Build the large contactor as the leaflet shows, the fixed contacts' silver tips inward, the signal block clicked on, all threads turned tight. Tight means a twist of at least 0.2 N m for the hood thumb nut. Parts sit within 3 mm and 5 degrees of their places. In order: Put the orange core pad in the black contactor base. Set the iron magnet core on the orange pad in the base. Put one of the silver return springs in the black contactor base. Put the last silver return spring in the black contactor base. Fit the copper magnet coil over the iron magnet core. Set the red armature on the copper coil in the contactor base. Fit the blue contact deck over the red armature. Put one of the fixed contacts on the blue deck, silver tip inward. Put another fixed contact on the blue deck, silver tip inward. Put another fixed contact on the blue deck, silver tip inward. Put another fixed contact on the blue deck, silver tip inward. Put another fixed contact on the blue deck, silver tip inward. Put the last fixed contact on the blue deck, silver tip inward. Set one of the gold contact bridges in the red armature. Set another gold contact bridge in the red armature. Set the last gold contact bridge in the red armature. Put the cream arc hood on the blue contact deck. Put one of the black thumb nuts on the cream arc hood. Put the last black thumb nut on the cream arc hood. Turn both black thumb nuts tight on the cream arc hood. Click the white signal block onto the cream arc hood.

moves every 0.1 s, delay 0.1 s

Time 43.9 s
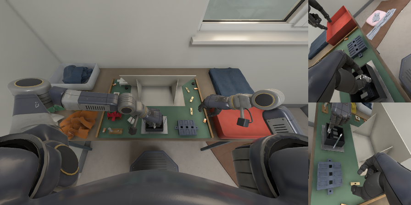C558 R567624309500600500418500558018t515524625i516570626m506543574r490540566l479539559e616596228 L501643300500600500400500500002t515465624i516441626m507455563r490457556l478458551e400572301 E500558

L498503500499500498500
L498504500499500498500
L498505500
L499505499
L500505499
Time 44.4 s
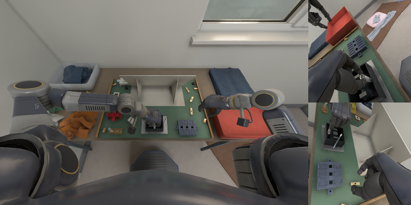C558 R567624309500600500418500558018t515524625i516570626m506543574r490540566l479539559e616596228 L500646301502600499400502501002t515465624i516441626m507455563r490457556l478458551e399574300 E500558

L500504499
L499504499
L499505499
L499505499
L500504499
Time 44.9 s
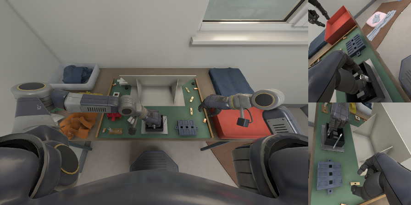C558 R567624309500600500418500558018t515524625i516570626m506543574r490540566l479539559e616596228 L500649300502600499400502501002t515465624i516441626m507455563r490457556l478458551e399576300 E500558

L500504499
L500504499
L499504499
L499505499
L499505499
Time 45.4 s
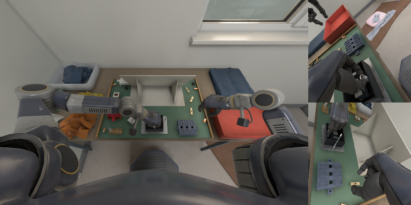C558 R567624309500600500418500558018t515524625i516570626m506543574r490540566l479539559e616596228 L500651301502600499400502501002t515465624i516441626m507455563r490457556l478458551e399577299 E500558

L500504499
L500502499
L499501499
hold
hold
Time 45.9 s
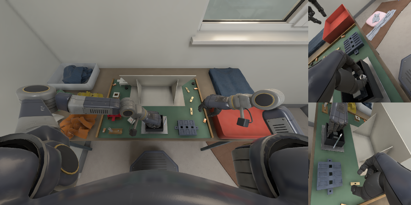C558 R567624310500600500418500558018t515524625i516570626m506543574r490540566l479539559e616596228 L500652301502600499400502501002t515465624i516441626m507455563r490457556l478458551e399578299 E500558

Lt501494498i501507498
Lt500498499i500502499
Lt500501500i500499500
Lt500502500i500498500
Lt500503500i500497500
L500500499t500504500i499496500
Lt500504500i499496500m500500502r500502503l500500502
Lt500503500m500501507r500502506l500501503
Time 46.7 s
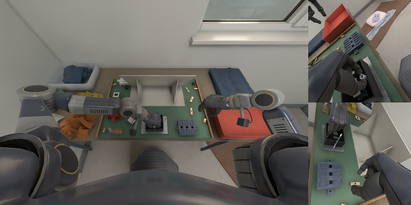C558 R567624309500600500418500558018t515524625i516570626m506543574r490540566l479539559e616596228 L500653301502600499400502501009t515470624i515436626m507455563r490458557l478458551e399578299 E500558

Lm500501505r500502506l501503505
Lm500501508r500500503l501502505
L500498499r500500502l500500503
L500492499m500500505r500500502l500500503
L498484499e498488502
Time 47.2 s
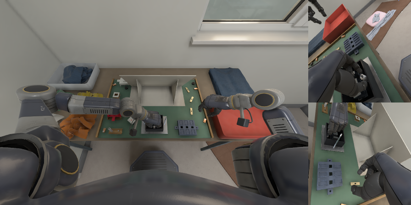C558 R567624309500600500418500558018t515524625i516570626m506543574r490540566l479539559e616596228 L501651300502600499400502501011t515471624i515434626m507457573r490460563l478460557e399578299 E500558

L488481499r500500502e489483495
L477481498t500502500i500498500r500500502e480479486
L461485497l500500501
L447490497500500501500
L441494496
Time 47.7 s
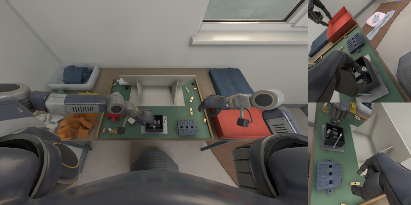C558 R567624309500600500418500558018t515524625i516570626m506543574r490540566l479539559e616596228 L484643300501600499400501500013t515473624i515433626m507456574r490460566l478461559e386567287 E500558

L440497496
L440499496e474494436
L441500497501501501500e482493440
L441502497e490496446
L442503498500500501500e495500451
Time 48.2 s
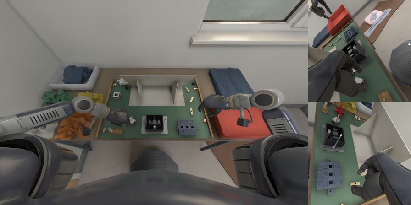C558 R567624310500600500418500558018t515524625i516570626m506543574r490540566l479539559e616596229 L451642299501600500400501501014t515473624i515433626m507456574r490460566l478461560e373563253 E500558

L450504498e499501464
L460507498e500501476
L475509499
L489509499
L497506499
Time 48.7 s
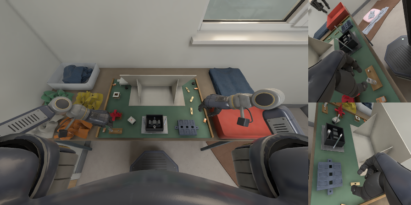C558 R567623310500600500418500558018t515524625i516570626m506543574r490540566l479539559e616596229 L433645298501600500400501500014t515473624i515433626m507456574r490460566l478461560e373565240 E500558

hold
L500500499500500501500
hold
L500500499
L500504499
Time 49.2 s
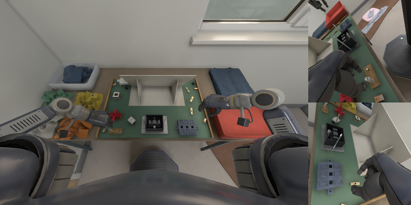C558 R567623310500600500418500558018t515524625i516570626m506543574r490540566l479539559e616596229 L433646298500600500400500500014t515473624i515433626m507456574r490460566l478461560e373565240 E500558

L501510499500499500500
L501513499
L500513499
L500509500
L500506499t500496500i500505500
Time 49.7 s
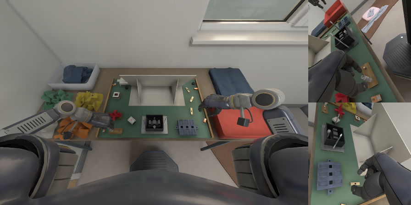C558 R567623310500600500418500558018t515524625i516570626m506543574r490540566l479539559e616596229 L433652298500600500400500500014t515473624i515433626m507456574r490460566l478461560e373569241 E500558

Lt500495500i500506500
Lt500495500i500507500
Lt500496500i501507500
Lt500496500i501507500
Lt500496500i501507500
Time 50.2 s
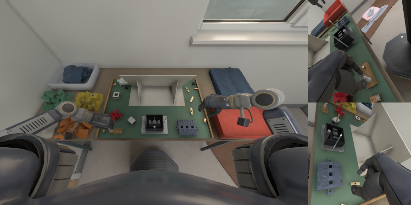C558 R567623310500600500418500558018t515524625i516570626m506543574r490540566l479539559e616596229 L433653298500600500400500500004t515468625i516441626m507456574r490460566l478461560e373569241 E500558

Lt500498499i500504498
Lt501493498i501508497m500500498r500500498l501500498
L500499500t501491497i502509496m500500497r500500497
L500492500l501500497e499493500
L500483499t501490497i502509497m500500497r500500497e498486497
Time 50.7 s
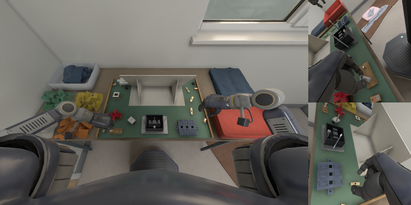C558 R567624310500600500418500558018t515524625i516570626m506543574r490540566l479539559e616596229 L433652298500600500400500500002t515467624i516443625m507456571r490460563l479461557e373569241 E500558

L501474499t501492498i501507498m500500497r500500497l501500498e498481497
L504465500t501495499i500505499m500500497l500500498
L513456503i500505499m500500497r500499498l500500498
L523450506l500499499e499473510
L536454509e500474525
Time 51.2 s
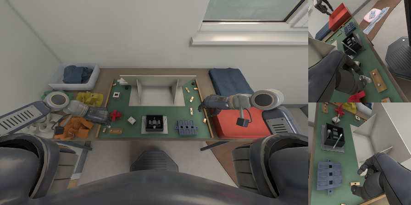C558 R567624310500600500418500558018t515524625i516570626m506543574r490540566l479539559e616596229 L438631300500600500400500500003t515467624i516443626m507456567r490459560l479460555e373556242 E500558

L547464512e503479541
L554476514t500493498i501507497e506485552
L558486516i501508497r499499499l500500499e513488562
L560494516t501491498m500499499r499499498l500499498e521490567
L560500516i501509497m500499498e530492568
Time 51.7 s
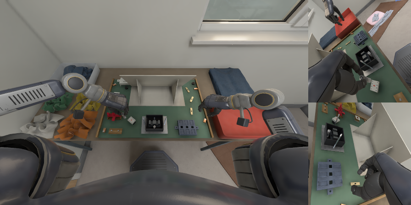C558 R567624310500600500418500558018t515524625i516570626m506543574r490540566l479539559e616596229 L468619308499600499400499500002t515467624i516443626m507456567r490458559l479459554e379547272 E500558

L559506516t501491497m500500497r500499498l500499498e537496565
L558513516m500500497r500499498e542500560
L552525514e546508553
L544535512501501500500e542516543
L528539508e532521529
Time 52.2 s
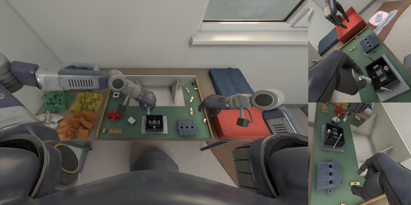C558 R567624309500600500418500558018t515524625i516570626m506543574r490540566l479539559e615596228 L497629316499600499400499501002t515467624i516443626m507455563r490457557l478458552e401549303 E500558

R499499499 L512539504e516523515
L501530501e506519506
L498519499e504511503
L498509499t501492498i501507498l500500499
Lt501495499i501505499m500500501l501500500
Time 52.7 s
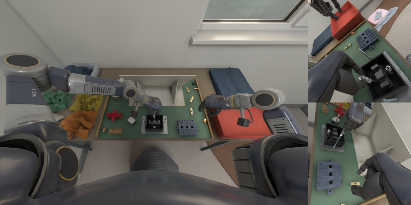C558 R567623309500600500418500558018t515524625i516570626m506543574r490540566l479539559e616596228 L501643317500600500400500501002t515467624i516443626m507455563r490457556l478458551e407556308 E500558

Lm500500503r500501502l501501501
Lt501496499r500501503l501501503
Lt500496499m499501503
hold
hold
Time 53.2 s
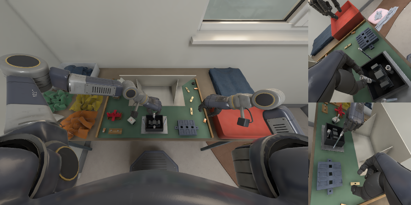C558 R567623309500600500418500558018t515524625i516570626m506543574r490540566l479539559e616596228 L501643317499600500400499501003t516467624i516443626m506456567r490458559l479459554e407556308 E500558

hold
hold
L499501498500500499500
L500503498499500498500
L500504498499500498500
L499504499
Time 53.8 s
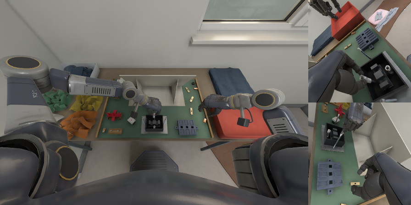C558 R567623309500600500418500558018t515524625i516570626m506543574r490540566l479539559e616596228 L501644317501600499400501501002t515467624i516443626m506456567r490458559l479459554e406559307 E500558

L499505499
L499505499
L500504498
L500504499
L499505499
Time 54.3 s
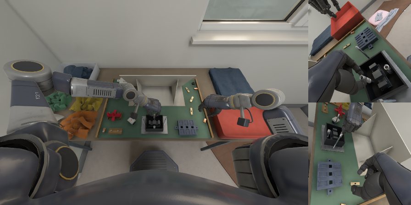C558 R567623309500600500418500558018t515524625i516570626m506543574r490540566l479539559e616596228 L501647317502600499400502501002t515467624i516443626m506456567r490458559l479459554e406561307 E500558

L499505499
L499504499
L500504499
L500504499
L499504499
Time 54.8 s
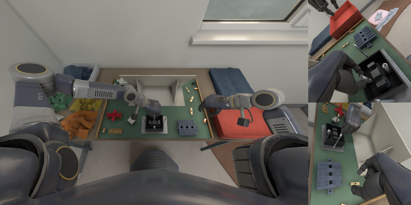C558 R567623309500600500418500558018t515524625i516570626m506543574r490540566l479539559e616596228 L501649317502600499400502501002t515467624i516443626m506456567r490458559l479459554e406563307 E500558

L499504499
L499505499
L500504499
L500503499
hold
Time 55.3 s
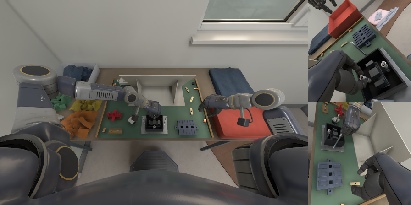C558 R567623309500600500418500558018t515524625i516570626m506543574r490540566l479539559e616596228 L501652317502600499400502501002t515467624i516443626m506456567r490458559l479459554e407565307 E500558

L499500499
hold
hold
Lt501496499i500504498m500500501r500500501
Lt500498500i500502500
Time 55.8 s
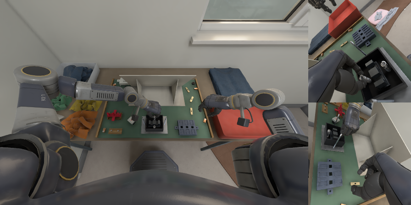C558 R567623309500600500418500558018t515524625i516570626m506543574r490540566l479539559e616596228 L501652317502600499400502501002t515467624i516443626m506456567r490458560l479459554e407565307 E500558

Lt500501500i500499500m500500499r500500499
Lt500502500i500498500m500500499r500500499
Lt500503500i500497500
Lt500504500i500496500
Lt500504500i499493500m500500502r500500502l500500502
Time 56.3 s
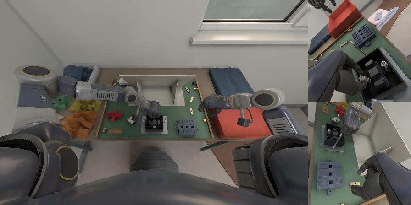C558 R567623309500600500418500558018t515524625i516570626m506543574r490540566l479539559e616596228 L501652317502600499400502501007t515471624i516440626m506456567r490458559l479459554e407565307 E500558

Lt500501500r500500503l500502503
Lm500500502r500499503
Lm500500502r500500502l501501503
Li500500499m500500502r500500502
Lm500500502e495508496
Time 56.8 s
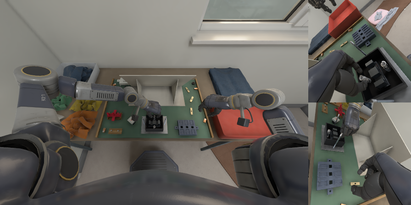C558 R567623309500600500418500558018t515524625i516570626m506543574r490540566l479539559e616596228 L501652317502600499400502501011t515472624i515434626m506456570r490458563l479461558e407565307 E500558

Lm500500502r500500502l500500501e493520492
Lm500500502r500501501l500500501e490527488
Lm500500502r500501501e491531486
Lm500500502r500501501e493531485
L500499499m500500502e495530485
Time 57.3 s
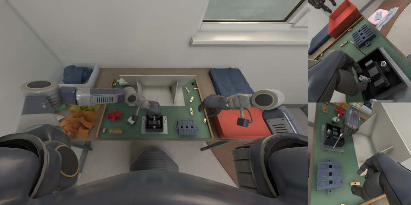C558 R567624309500600500418500558018t515524625i516570626m506543574r490540566l479539559e616596228 L501653317502600499400502501011t515472624i515435625m506456573r490459565l479461559e402580301 E500558

L500492499e496515491
L499483499e497497499
L499476499500497500500
L498470498500494500500
L494461496500491500500
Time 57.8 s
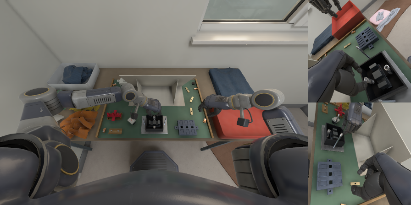C558 R567624309500600500418500558018t515524625i516570626m506543574r490540566l479539559e616596228 L500643317502600499400502496011t515472624i515434625m506457574r490459566l479461559e399579299 E500558

L489454494500489501500e485469496
L481454490500488501500
L473459487500487501500
L465468483500487500500
L458478480500488500500e466485452
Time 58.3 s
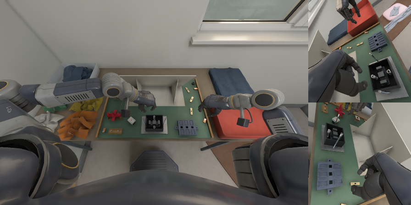C558 R567624309499600500418500558018t515524625i516570626m506543574r490540566l479539559e616596228 L488620311501600500404501473011t515472624i515434625m506457574r490459566l479461559e386565288 E500558

L454488479500488501500e467486443
L454496479500488501500e473492436
L460502481500490501500e480499437
L469505485500492500500e488499446
L480507491499494500500e495502465
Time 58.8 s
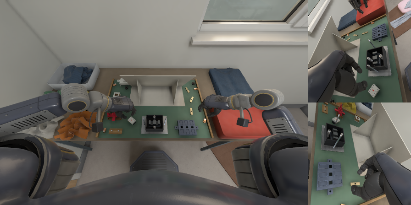C558 R567624310500600500418500558018t515524625i516570626m506543574r490540566l479539559e616596229 L466618301501600501411501454011t515472624i515434625m506457574r490459566l479461559e373561255 E500558

L490507495499497501500e498503484
L496505498500499501500e500499496
L499502499e500500499
hold
hold
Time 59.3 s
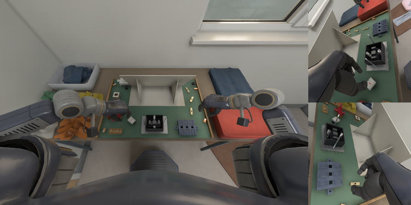C558 R567624310500600500418500558018t515524625i516570626m506543574r490540566l479539559e616596229 L463620300500600500413500451011t515472624i515434625m506457574r490459566l479461559e372563250 E500558

hold
hold
L494500509500496500500t500508500i500492500
L488500521500492500500t500517500i500484500
L482500532500489500500t500517500i500483500
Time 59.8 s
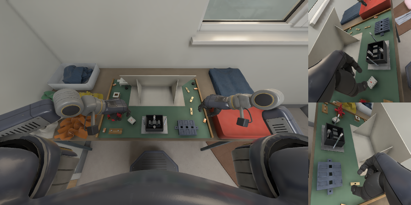C558 R567624310500600500418500558018t515524625i516570626m506543574r490540566l479539559e616596229 L460620305500600500416500446021t515478625i515427625m506456574r490459566l479461559e372563250 E500558

L478500540500486500500e501499509
L475500546500483500500e500499511
L473501549501482500500e501500513
L472504550501482500500e502501516
L472507550500482500500e504504521
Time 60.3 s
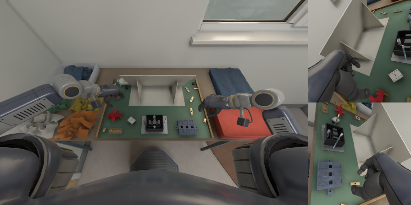C558 R567624310500600500418500558018t515524625i516570626m506543574r490540566l479539559e616596229 L447621331500600500437500422038t515490625i515416625m506456574r490459566l479461559e373563257 E500558

L473511549500481500500e505505523
L474515548501481501500
L475522546501481501500
L476529543501481501500
L479538536501482501500e511522521
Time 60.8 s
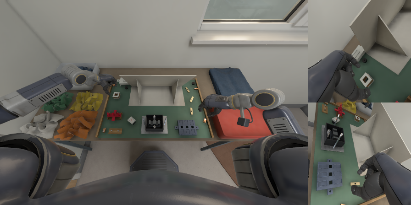C558 R567623310500600500418500558018t515524625i516570626m506543574r490540566l479539559e616596229 L432632357500600499469499405038t515490625i515416625m506456574r490459566l479461559e377569270 E500558

L484544528501482500500e513525519
L491542517501485500500
L496537508501488501500
L499527502501492501500
L500516499501496500500
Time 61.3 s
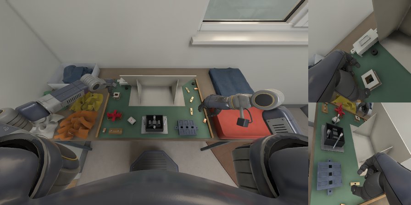C558 R567624309500600500418500558018t515524625i516570626m506543574r490540566l479539559e616596228 L427653367500600500494500400038t515490625i515416625m506456574r490459566l479461559e383583276 E500558

hold
L500501499
hold
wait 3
L500505499500501501500
L500511499500502501500
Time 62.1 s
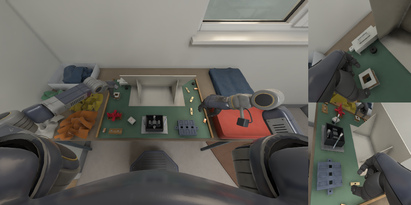C558 R567624310500600500418500558018t515524625i516570626m506543574r490540566l479539559e616596228 L427655367500600500495500400038t515490625i515416625m506456574r490459566l479461559e384585276 E500558

L501513499e502503502
L501513499
L500509499
L500506499t500495500i500505500
Lt500494500i500506500
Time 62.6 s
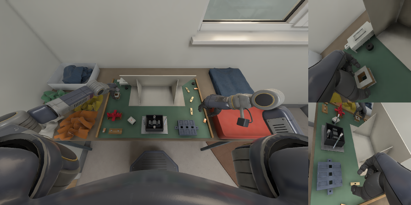C558 R567624309500600500418500558018t515524625i516570626m506543574r490540566l479539559e616596228 L428661367500600500493500400038t515490625i515416625m506456574r490459566l479461559e385587277 E500558

Lt500494500
Lt500496500i500505500
Lt500497500i500505500
Lt500497500
Lt500496500i500499500
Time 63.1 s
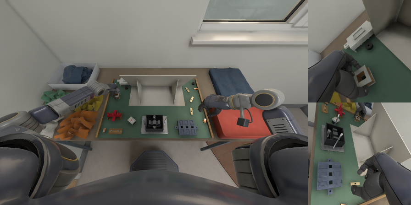C558 R567624309500600500418500558018t515524625i516570626m506543574r490540566l479539559e616596228 L428662367499600500493500400027t515483625i515425625m506456574r490459566l479461559e385587277 E500558

Lt500495499i500504499
Lt501490498i501511498m500500497r500500497l500500498
Lt501486497i502517497l501500497
L500498499m500500497r500500497
L499493498500501500500t500485497i501515497m500500497r500500497l501499497
L499486497500503500500t501484497m500500497r500500497
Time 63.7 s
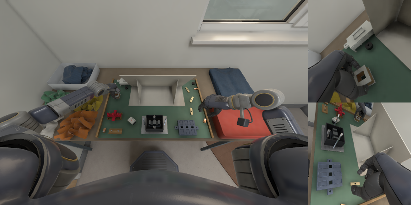C558 R567624309500600500418500558018t515524625i516570626m506543574r490540566l479539559e616596228 L428661367500600500493500400024t515481624i516427625m506456571r490460563l479461557e385586276 E500558

L500475493500508500500m500500497l500500498
L502465488500512499500t501485497m500500497r500500497l500500498e487472493
L508458480500516499500e485467488
L516456472500519500500m500500497r500499497l500499498e487467487
L524460467500520500500e490472487
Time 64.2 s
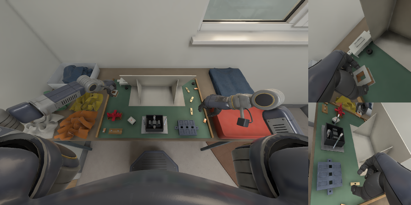C558 R567624309500600500418500558018t515524625i516570626m506543574r490540566l479539559e616596228 L430644360500600500472500404023t515480624i515427625m506456567r490460558l479460553e378572271 E500558

L530467463500520500500m500500497l500499498e492479486
L535474461500520500500m500499498r499499499e495484490
L538480460499521500500e497490494
L541485461499521499500e501493502
L543488462499520499500m500499499r500499499l500499500e502495507
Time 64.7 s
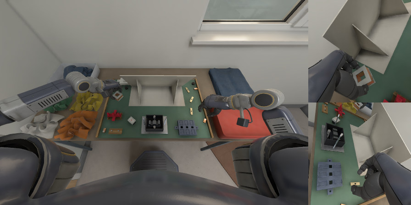C558 R567624310500600500418500558018t515524625i516570626m506543574r490540566l479539559e616596229 L448630339499600500437500422024t515480624i515427625m506455563r490458557l478459551e376564267 E500558

L545492463500520500500e505499514
L547494465500521500500e506500520
L548496466499521499500e511500528
L548498468499520499500
L549502470500520500500
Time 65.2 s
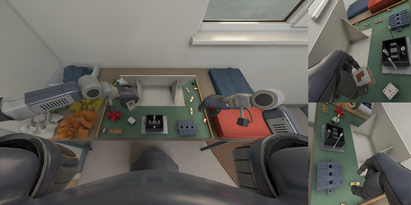C558 R567623310500600500418500558018t515524625i516570626m506543574r490540566l479539559e616596229 L473626320500600500412500453024t515480624i515427625m506455562r490457556l478458551e381563279 E500558

L549508472500520500500
L545521476500520500500e531516540
L538531482500519499500e532520533
L526535490500516499500e526521522
L514533497500513499500
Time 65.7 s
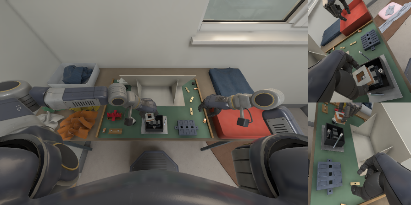C558 R567624310500600500418500558018t515524625i516570626m506543574r490540566l479539559e616596228 L497637307500600500401500488024t515480624i515427625m506455562r490457556l478458551e396572298 E500558

L505524500500508499500
L501514500500503500500
L500506500501501500500
hold
hold
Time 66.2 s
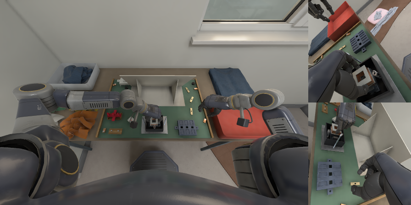C558 R567624309500600500418500558018t515524625i516570626m506543574r490540566l479539559e616596228 L500647308500600500400500499024t515480624i515427625m506455562r490457556l478458551e399577300 E500558

hold
L499500499500500499500
L499502500499501498500
L499504500
L500504500
L501503500
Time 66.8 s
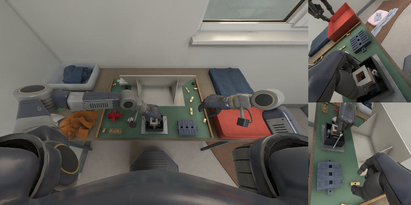C558 R567624310500600500418500558018t515524625i516570626m506543574r490540566l479539559e616596228 L500648308502600499400502500024t515480624i515427625m506455562r490457556l478458551e399578299 E500558

L501502500
L501502500
L500502499
L499502499
L499503499
